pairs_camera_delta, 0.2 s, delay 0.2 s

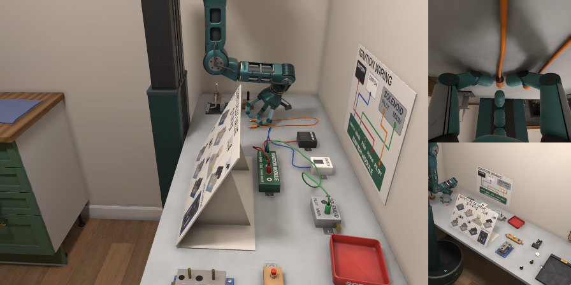R 163 -92 1420, -54 75 37, -34 21 -92, 26, tips 0 -21 136, 18 10 136, -18 11 136. Base. Camera 1490, -3 -87 -50

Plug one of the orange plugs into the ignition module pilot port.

position x=-2 y=+2 z=+1 rotation rx=+0.0 ry=-0.2 rz=+0.4 grip=-13 thumb thumb_x=+0 thumb_y=+8 thumb_z=+0 index index_x=-6 index_y=-3 index_z=+0 middle middle_x=+6 middle_y=-3 middle_z=+0 | base forward=+0 left=+0 turn_left=+0.0
